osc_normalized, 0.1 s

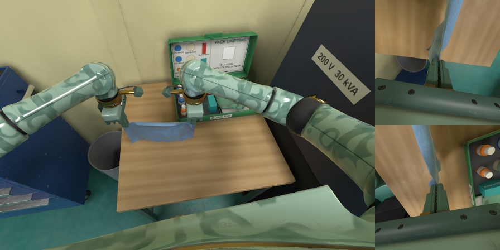R 455 -106 176, 1 -1 -100, 99 -14 1, 2. L 492 139 178, -1 -3 -100, -99 13 0, 2. Base. Head -11 56. Camera 105 -14 687, 55 -11 -83, -20 -98 0

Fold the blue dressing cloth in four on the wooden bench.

[0.000, 0.000, 0.000, 0.000, 0.000, 0.000, 0.92, 0.000, 0.000, 0.000, 0.000, 0.000, 0.000, 0.94, 0.000, 0.000, 0.000, 0.000, 0.000]
